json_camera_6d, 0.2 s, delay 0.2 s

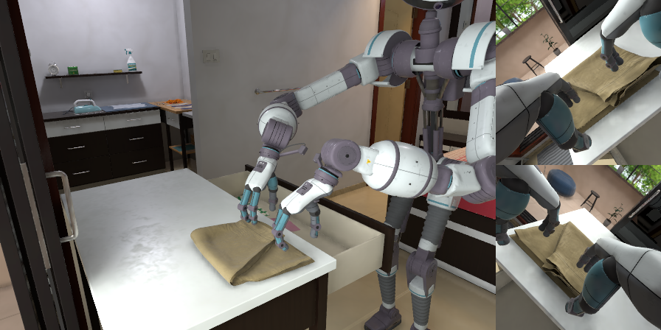R 46 147 1077, 6 94 33, -66 29 -69, 80, tips 21 8 153, 30 108 155, 5 108 155. L 137 196 941, 6 94 33, 92 -18 36, 79, tips 21 -8 153, 30 -108 155, 6 -108 155. Base. Camera 1394, -3 -95 -30
{"right": {"position": [0.046, 0.147, 1.077], "rotation": [0.746, 0.179, -0.642, -0.663, 0.289, -0.690], "gripper": 0.080, "thumb": [0.021, 0.008, 0.153], "index": [0.030, 0.108, 0.155], "middle": [0.005, 0.108, 0.155]}, "left": {"position": [0.137, 0.196, 0.941], "rotation": [-0.396, -0.279, 0.875, 0.916, -0.180, 0.358], "gripper": 0.079, "thumb": [0.021, -0.008, 0.153], "index": [0.030, -0.108, 0.155], "middle": [0.006, -0.108, 0.155]}, "base": [0.000, 0.000, 0.000]}

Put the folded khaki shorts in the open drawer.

{"right": {"position": [0.038, 0.165, 1.082], "rotation": [0.746, 0.173, -0.643, -0.663, 0.280, -0.694], "gripper": 0.080, "thumb": [0.021, 0.008, 0.153], "index": [0.030, 0.108, 0.155], "middle": [0.005, 0.109, 0.155]}, "left": {"position": [0.129, 0.216, 0.947], "rotation": [-0.388, -0.278, 0.879, 0.920, -0.171, 0.352], "gripper": 0.080, "thumb": [0.021, -0.008, 0.153], "index": [0.030, -0.107, 0.155], "middle": [0.006, -0.108, 0.155]}, "base": [0.000, 0.000, 0.000]}
